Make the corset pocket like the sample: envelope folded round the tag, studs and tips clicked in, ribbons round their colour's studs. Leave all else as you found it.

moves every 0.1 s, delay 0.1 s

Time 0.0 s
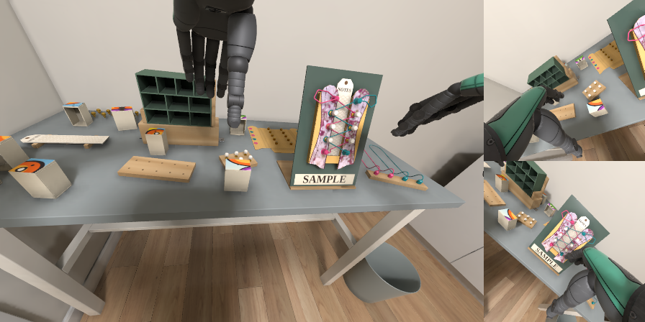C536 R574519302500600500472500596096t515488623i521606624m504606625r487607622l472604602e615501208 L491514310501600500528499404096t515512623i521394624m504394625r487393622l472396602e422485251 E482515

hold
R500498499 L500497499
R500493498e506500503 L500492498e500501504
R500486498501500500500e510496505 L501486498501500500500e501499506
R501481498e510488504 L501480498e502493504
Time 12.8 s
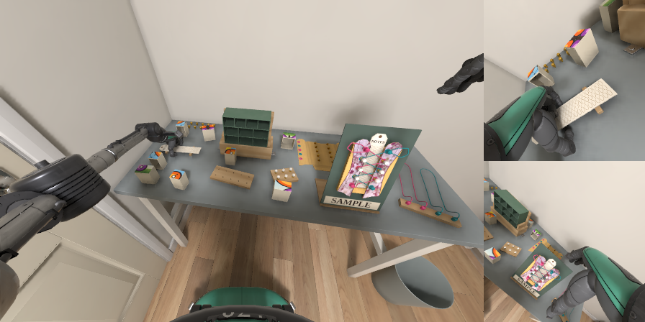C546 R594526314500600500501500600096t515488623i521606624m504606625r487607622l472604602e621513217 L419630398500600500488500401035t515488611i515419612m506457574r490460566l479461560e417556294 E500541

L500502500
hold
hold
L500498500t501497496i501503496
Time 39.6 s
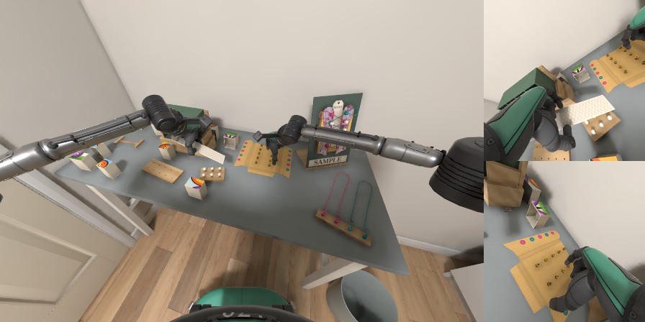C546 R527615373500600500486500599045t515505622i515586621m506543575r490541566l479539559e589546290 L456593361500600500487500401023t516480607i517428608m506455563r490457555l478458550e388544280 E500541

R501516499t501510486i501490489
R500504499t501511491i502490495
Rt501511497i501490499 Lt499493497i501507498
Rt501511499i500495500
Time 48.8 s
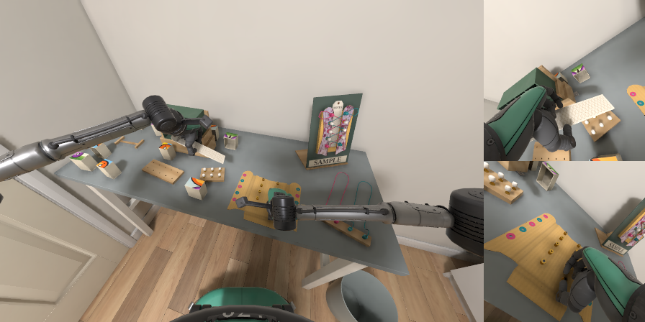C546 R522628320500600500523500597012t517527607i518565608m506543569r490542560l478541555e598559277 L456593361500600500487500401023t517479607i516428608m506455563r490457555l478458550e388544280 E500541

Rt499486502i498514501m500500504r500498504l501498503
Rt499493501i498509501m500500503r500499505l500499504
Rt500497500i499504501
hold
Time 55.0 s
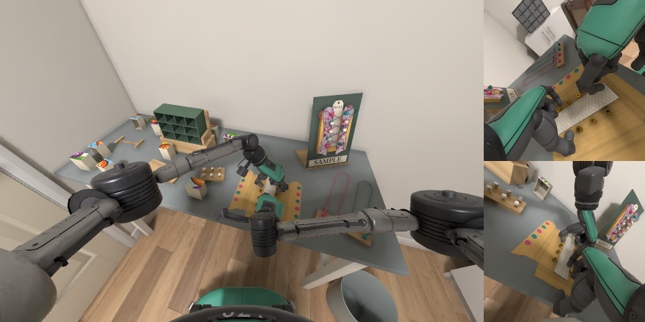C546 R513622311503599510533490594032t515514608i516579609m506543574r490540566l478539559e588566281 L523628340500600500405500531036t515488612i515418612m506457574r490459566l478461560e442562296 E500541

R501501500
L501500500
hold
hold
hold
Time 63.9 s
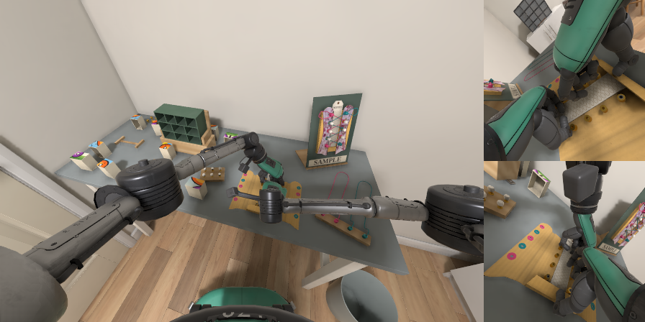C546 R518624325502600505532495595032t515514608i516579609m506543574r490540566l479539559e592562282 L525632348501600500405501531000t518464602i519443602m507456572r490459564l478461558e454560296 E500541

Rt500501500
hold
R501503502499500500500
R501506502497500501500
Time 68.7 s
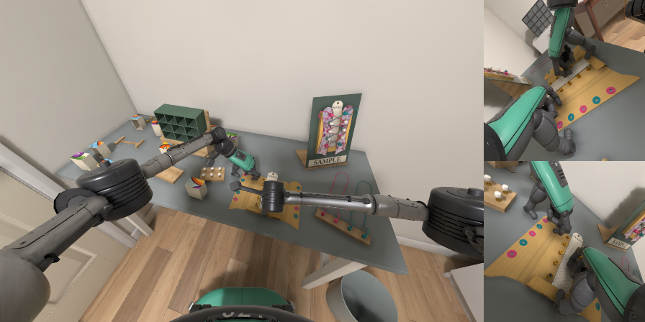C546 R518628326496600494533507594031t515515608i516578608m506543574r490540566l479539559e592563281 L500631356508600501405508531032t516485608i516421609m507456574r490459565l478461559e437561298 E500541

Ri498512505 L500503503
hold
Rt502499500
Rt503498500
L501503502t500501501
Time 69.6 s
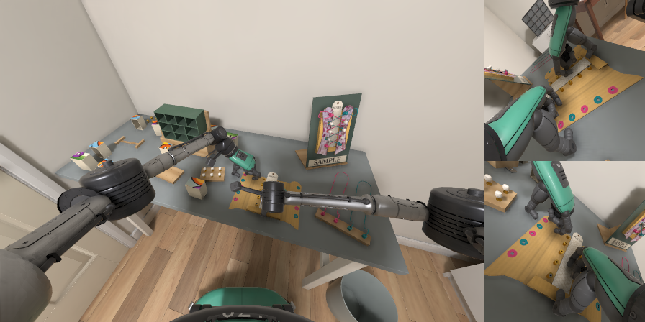C546 R518628326496600494533507594031t516515608i516579607m506543574r490540566l479539559e592563281 L501631356508600501405507531032t516486608i516421609m507456574r490459565l478461559e438561298 E500541

Rt502499502i498511506 L504503500
L503503501
Rt502498502
L501502501
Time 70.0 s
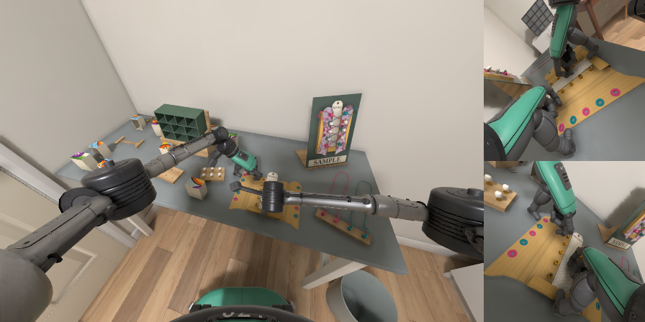C546 R518628326496600493533507594031t516515608i516579607m506543574r490540566l479539559e592563281 L502631356508600501405507531032t515486608i516421609m507456574r490459565l478461559e439561298 E500541

L501499501
L501495501t501500501
L502491502t501500500
L503489502
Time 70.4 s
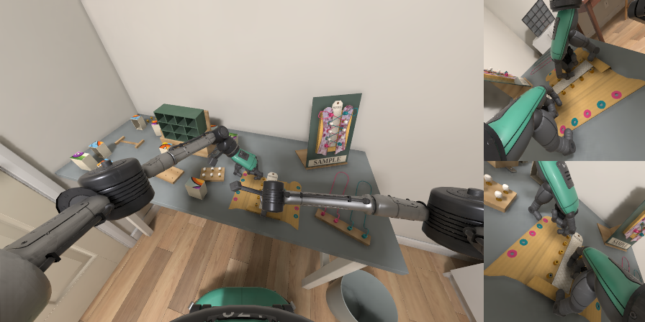C546 R518628326496600493533508594031t516514608i516579607m506543574r490540566l479539559e592563281 L502628355508600501405507531032t516486609i516421609m507456574r490459565l478461559e437560298 E500541

L505488501t500500499
L507489500499500499500
L509490499
L512491498499500498500
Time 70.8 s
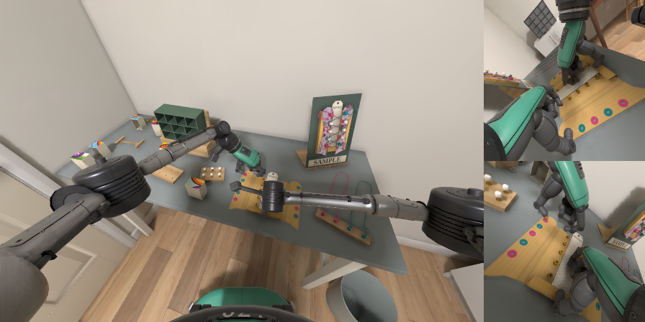C546 R518628326496600493533508594031t516514608i516579607m506543574r490540566l479539559e592563281 L505623354509600500405508531032t516486608i516421609m507456574r490459565l478461559e436559298 E500541

L514493498499500497500
L516496497
L518500496499500498500
Ri498510506 L519504496499500497500
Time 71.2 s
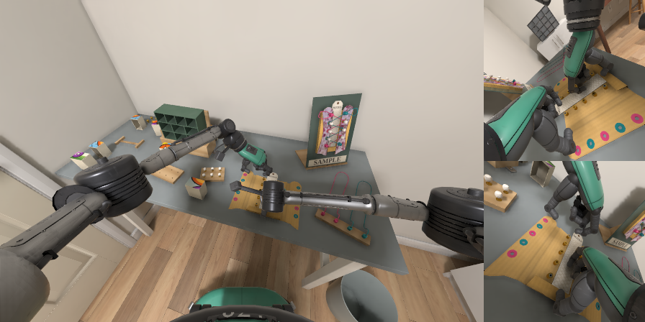C546 R518628326496600493533508594031t516514608i516579607m506543574r490540566l479539559e592563281 L512621352512599499406512531032t516486608i516421609m507456574r490459565l478461559e438559298 E500541

L518509497499500497500
Ri499510506 L513512498
L502513501
L492514505
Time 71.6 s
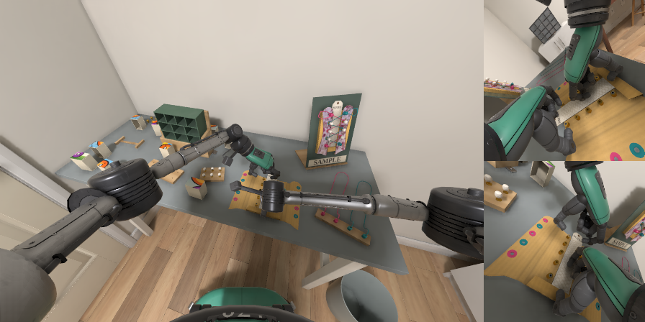C546 R518628326496600493533508594031t516514608i516578607m506543574r490540566l479539559e592563281 L517624350515599499406514531032t516486608i516421609m507456574r490459565l478461559e442561297 E500541

L485515507
L484514507
L485511507499500500500
L489508505
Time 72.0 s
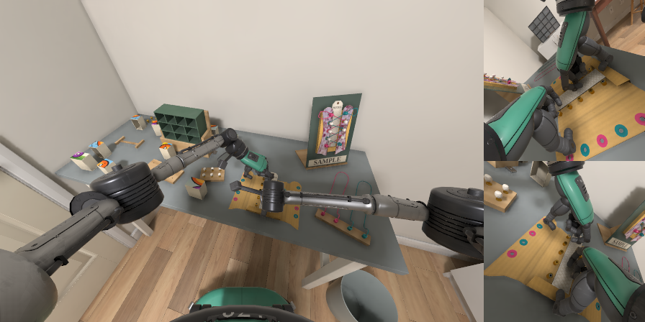C546 R518628326496600493533508594031t516514608i516579607m506543574r490540566l479539559e592563281 L511629353515599498406515531032t516486608i516421609m507456574r490459565l478461559e442563297 E500541

L495506504
L499505503
L502504502
L504504501
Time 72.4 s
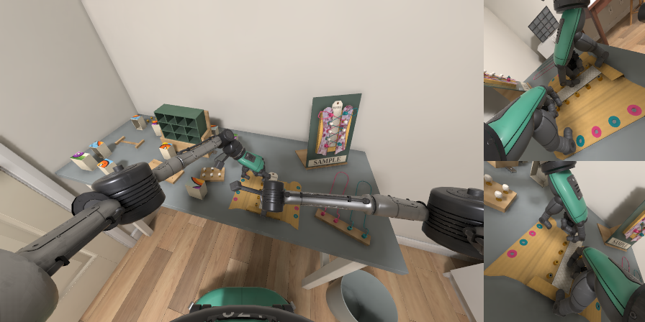C546 R518628326496600493533508594032t516514608i516579608m506543574r490540566l479539559e592563281 L510630353515599498406514531031t516485607i516421609m507456574r490459565l478461559e443563297 E500541

L506504500
L507503499t499501501
L505502500
L504501500e499497501
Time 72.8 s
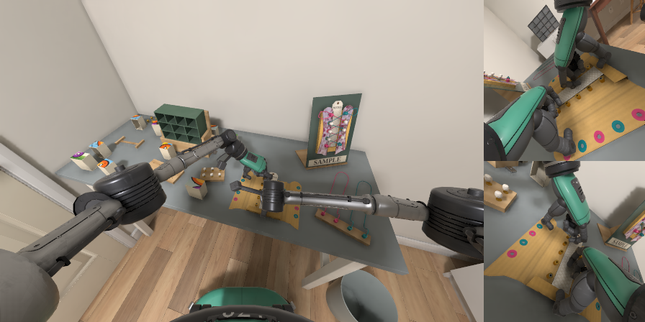C546 R518628326496600493533508594032t516514608i516579607m506543574r490540566l479539559e592563281 L512630352514599498406514530033t515486608i516421609m507456574r490459565l478461559e443563297 E500541

L503499501t500500501
L503498501
L503498501
Rt502499501 L503499501
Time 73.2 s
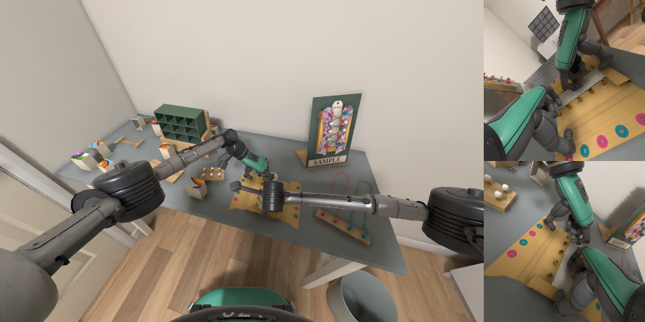C546 R518628326496600493533508594032t516514608i516578607m506543574r490540566l479539559e592563281 L514629352515599498406514531033t515486609i516421609m507456574r490459565l478461559e443562297 E500541

L503500501
hold
hold
hold
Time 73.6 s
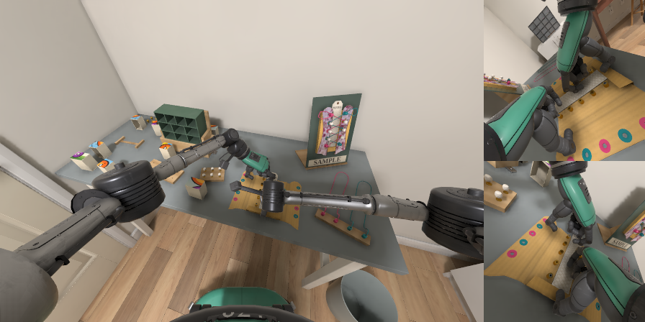C546 R518628326496600493533508594032t516514608i516579607m506543574r490540566l479539559e592563281 L514629352515599498406515531033t515486609i516421609m507456574r490459565l478461559e443562297 E500541

L494494504501500503500
L486488506502499505500
Rt501499502 L474491510502499504500
L468501511
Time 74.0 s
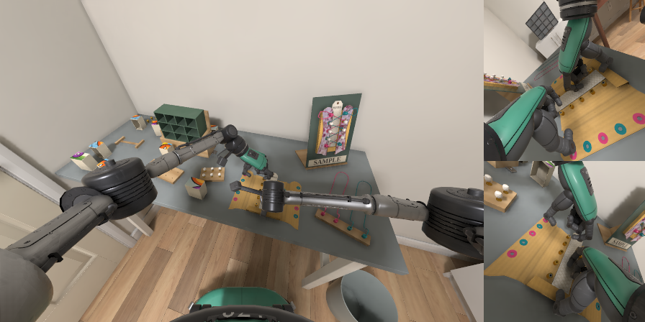C546 R518628326496600493533508594032t516514608i516579608m506543574r490540566l479539559e592563281 L508625353510600501405509530033t515486609i516421609m507456574r490459565l478461559e437560298 E500541

L473511510
L484517507
L494516504
L499512503
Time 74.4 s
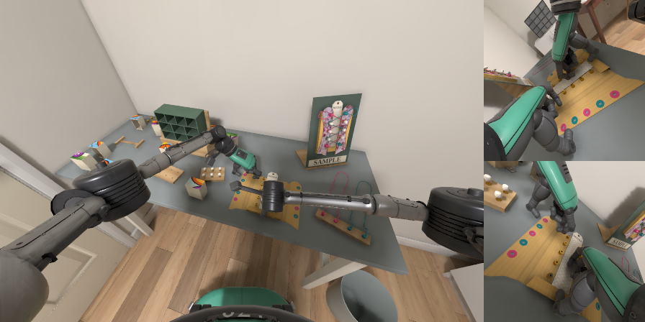C546 R518628326496600493533508594032t516514608i516578608m506543574r490540566l479539559e592563281 L501630356510600501405509530033t515486609i516421609m507456574r490459565l478461559e436561297 E500541

L500507502
Rt501500501 Lt500499500
Ri499509506 L502504501
L504503501499500500500
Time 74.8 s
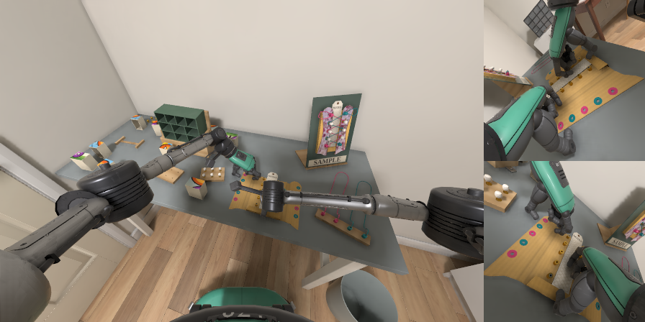C546 R518628326496600493533508594031t516514608i516579608m506543574r490540566l479539559e592563281 L501631356510600501405509530032t515485608i516421609m507456574r490459565l478461559e437562297 E500541

L505503500
L504503500
L504503500t501501500
L504503500
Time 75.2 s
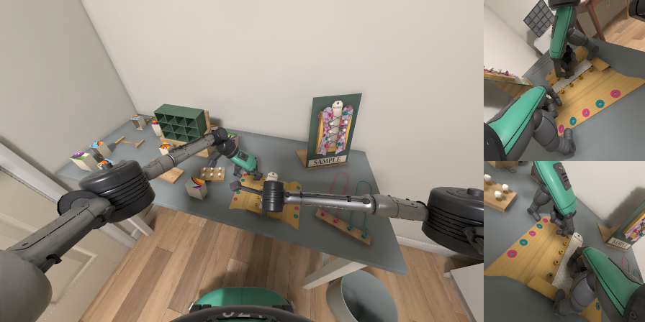C546 R518628326496600493533508594031t516514608i516579608m506543574r490540566l479539559e592563281 L502631355509600501405509530032t515486608i516421609m507456574r490459565l478461559e438562297 E500541

L504502501
Lt501499500
L503499501t501498500
L503496500
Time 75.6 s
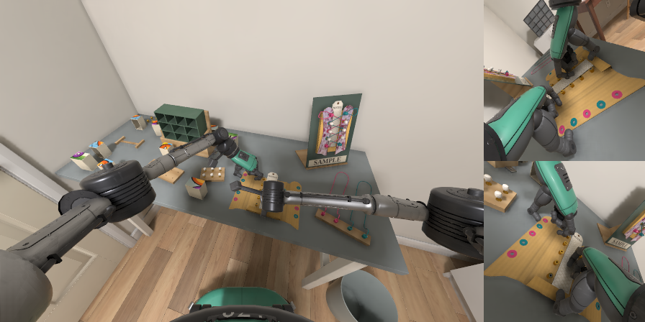C546 R518628326496600493533508594031t515514608i516579608m506543574r490540566l479539559e592563281 L503630355509600501405509530034t516487609i516421609m507456574r490459565l478461559e438562297 E500541

L503492500
L504489500t501497499
L506488499
L509488499t501496498e496493503
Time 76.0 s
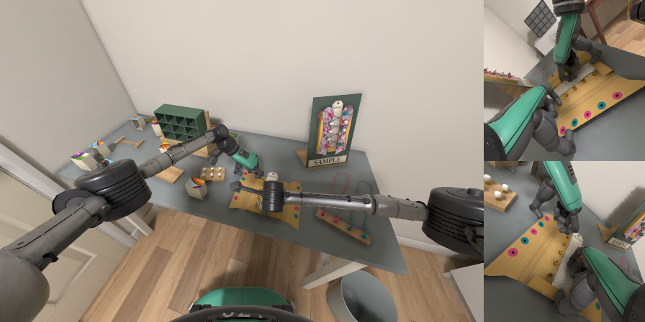C546 R518628326496600493533508594031t515514608i516579608m506543574r490540566l479539559e592563281 L503626355509600501405509530034t515487609i516421609m507456574r490459565l478461559e435561297 E500541

L512488498499500499500
L514490497499500498500
L517492496499501497500t500496499
L518495496498500497500
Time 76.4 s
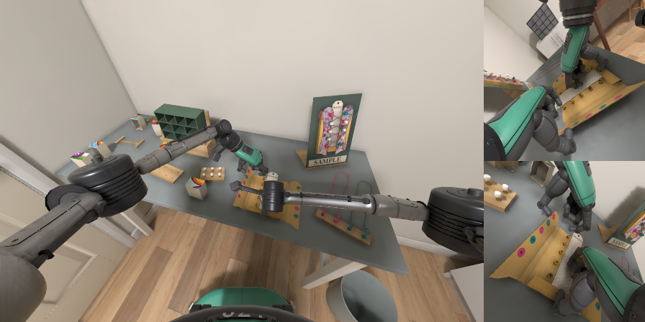C546 R518628326496600493533508594031t516514608i516579608m506543574r490540566l479539559e592563281 L508621354511599501405511530031t516485607i516421609m507456574r490459565l478461559e435559298 E500541

L520499495498500497500
L520503495
L520508496499500498500t500500501
L517511497499500497500
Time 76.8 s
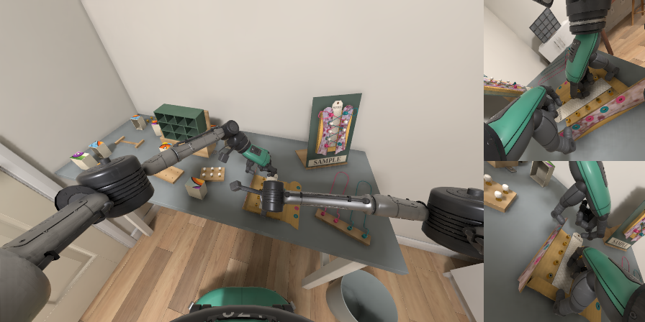C546 R518628326496600493533508594031t516514608i516579608m506543574r490540566l479539559e592563281 L516621351514599499406514530030t516484607i516421609m507456574r490459565l478461559e439560298 E500541

Rt501499501 L507513500t500501501
L496513504
L488514506
L484515506t500501500
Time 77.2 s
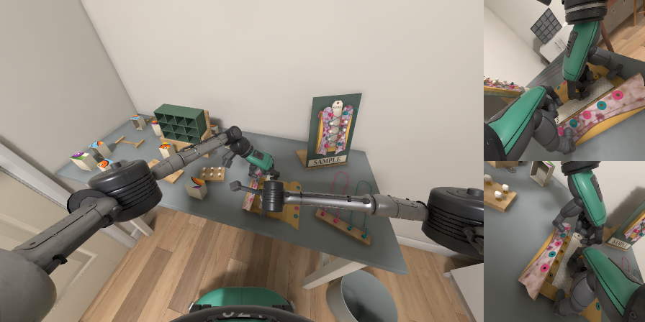C546 R518628326496600493533508594031t516514608i516579608m506543574r490540566l479539559e592563281 L516626351516599499406516530031t516484608i516421609m507456574r490459565l478461559e441562297 E500541

L484513507
L488510506
L489512506
L491513505m499501501
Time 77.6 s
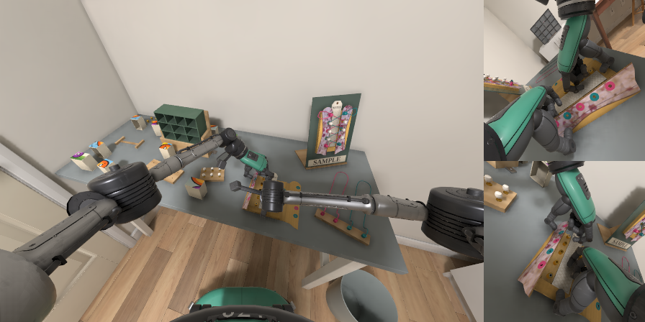C546 R517628326496600494533507594031t516515608i516579608m506543574r490540566l479539559e592563282 L513627353517599499406516531033t516485608i516421609m507454571r490459565l478461559e441563297 E500541

L494513504
R500518497 L497513503m500503503
L499512502
Ri499508506 L500511502m500503505
